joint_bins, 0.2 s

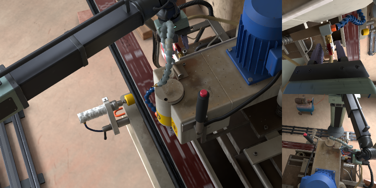R joints -15 177 177 -21 -90 111, 795 137 1149, 10 -34 -94, -99 8 -13, 37. Torso joints 851. Base. Camera 415 -734 2308, 15 54 -83, 93 -37 -8

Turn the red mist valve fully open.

128 128 128 128 128 128 118 128 128 128 128
